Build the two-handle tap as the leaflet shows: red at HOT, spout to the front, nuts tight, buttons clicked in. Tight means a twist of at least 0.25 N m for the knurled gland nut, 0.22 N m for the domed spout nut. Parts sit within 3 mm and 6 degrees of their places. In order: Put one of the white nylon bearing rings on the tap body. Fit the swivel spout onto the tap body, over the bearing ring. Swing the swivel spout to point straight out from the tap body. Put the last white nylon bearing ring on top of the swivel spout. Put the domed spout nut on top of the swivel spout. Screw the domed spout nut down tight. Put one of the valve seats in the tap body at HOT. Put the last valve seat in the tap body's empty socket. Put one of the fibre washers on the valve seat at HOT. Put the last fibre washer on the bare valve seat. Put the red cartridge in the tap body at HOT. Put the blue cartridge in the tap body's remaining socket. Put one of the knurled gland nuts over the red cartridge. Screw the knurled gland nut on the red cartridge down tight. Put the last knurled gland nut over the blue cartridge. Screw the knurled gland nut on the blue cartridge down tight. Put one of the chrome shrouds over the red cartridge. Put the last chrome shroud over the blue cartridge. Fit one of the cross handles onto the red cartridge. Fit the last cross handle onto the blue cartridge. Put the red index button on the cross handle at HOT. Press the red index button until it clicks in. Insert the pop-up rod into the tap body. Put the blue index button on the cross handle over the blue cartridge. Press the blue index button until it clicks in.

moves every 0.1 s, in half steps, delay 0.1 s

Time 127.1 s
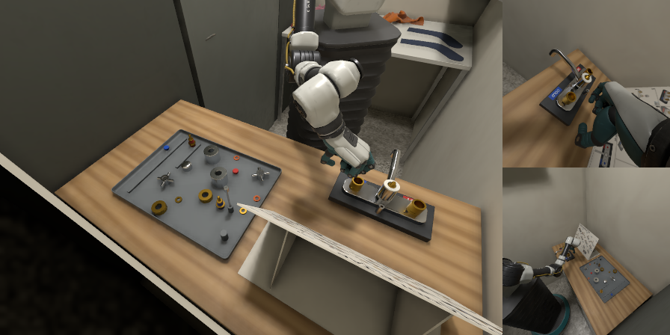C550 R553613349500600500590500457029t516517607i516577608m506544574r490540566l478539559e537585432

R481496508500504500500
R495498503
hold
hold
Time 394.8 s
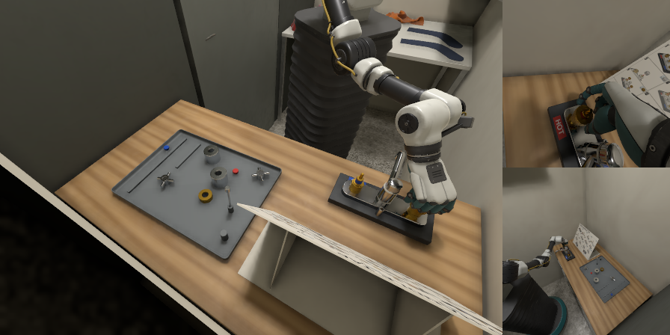C550 R602624327512599502520500402015t495525624i534565625m506545569r490542561l478541556e575577428

Rt511509500
Rt511508500i493492498
Rt512507500i492492498
Rt513508499i491493497
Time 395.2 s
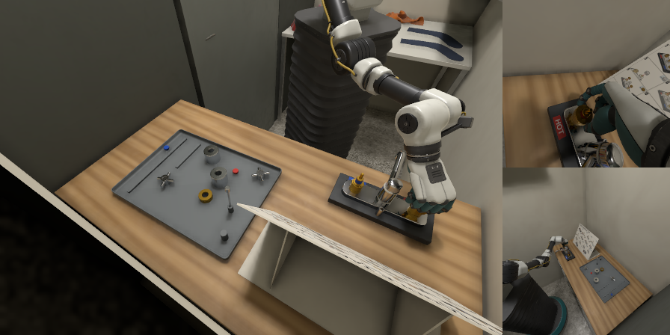C550 R602624327512599502520500402015t499525624i531564625m506545569r490542561l478541556e575577428

Rt514509499i491492497
Rt515510498i491492497
Rt514512497i491491497
Rt514513497i493490497
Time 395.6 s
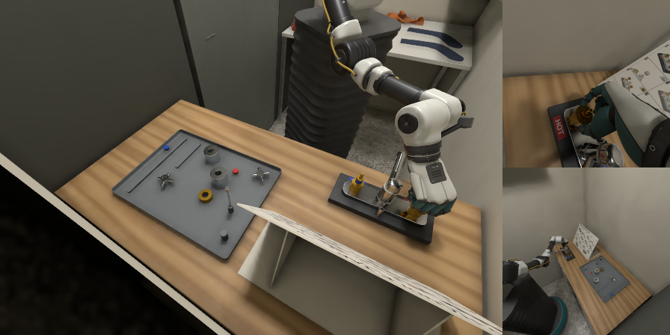C550 R602624327512599502520500402021t507520625i522569625m506545569r490542561l478541556e575577428

Rt511514497
Rt505500499i497502500
Rt503497499i498504500
Rt502496499i499505500
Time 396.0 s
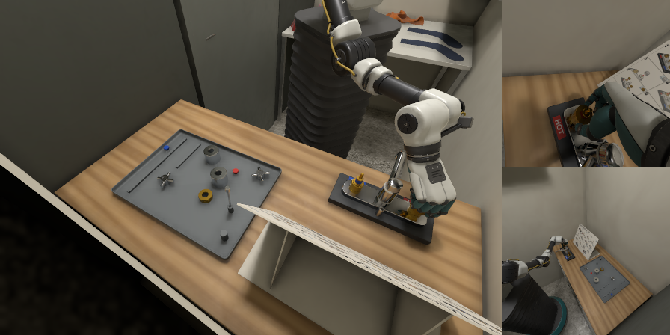C550 R602625327512599502520500402025t516518624i515572625m506545569r490542561l478541556e575577428

Rt496497500i503503500
Rt487500500i511500500
Rt481505500i518495500
Rt481509500i518492500
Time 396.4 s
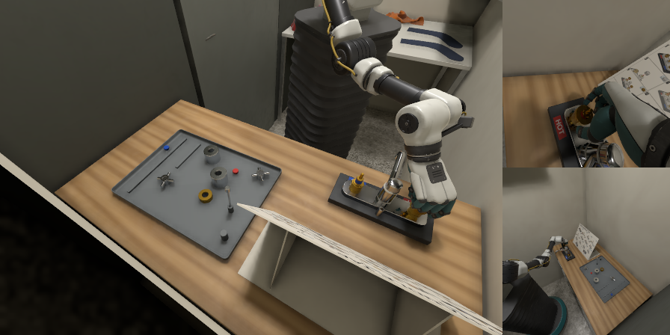C550 R603624327512599502520500402029t508516624i522575625m506545569r490542561l478541556e575577428

Rt490510500i510491499
Rt500512500i500489499
Rt508514500i493487498
Rt509513500i492488498
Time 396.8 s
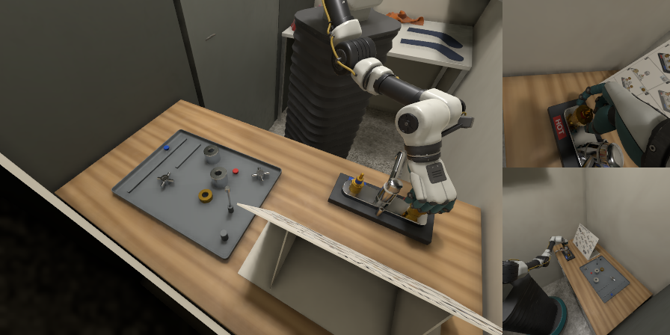C550 R602624327512599502520500402012t496527624i533562625m506545569r490542561l478541556e575577428

Rt511508501i494492498
Rt512508500i494492497
Rt513507499i492493497
Rt514508498i491493496
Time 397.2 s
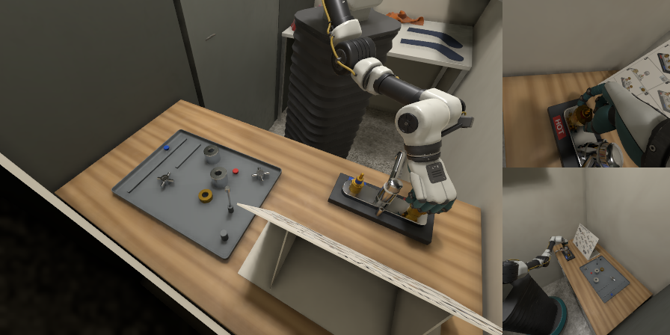C550 R602624327512599502520500402014t499525625i531564625m506545569r490542561l478541556e575577428

Rt514509498i490493497
Rt514511497i491492497
Rt514512497i492491497
Rt512513497
